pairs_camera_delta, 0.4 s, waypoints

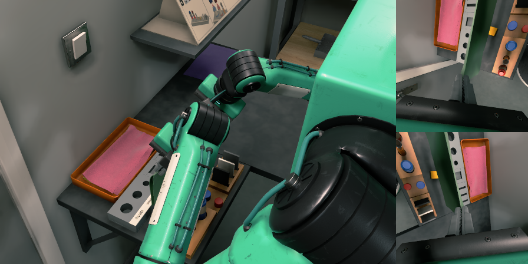R 8 -35 1051, -45 46 77, -76 -65 -6, 2. L -81 81 923, -45 45 77, 75 65 6, 2. Base. Camera 947, 2 -72 -69

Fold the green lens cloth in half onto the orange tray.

R: position x=-1 y=+0 z=+0 rotation rx=+0.1 ry=+0.4 rz=+0.0 grip=-2 | L: position x=-1 y=+1 z=-1 rotation rx=-0.4 ry=-0.3 rz=-0.1 grip=-2
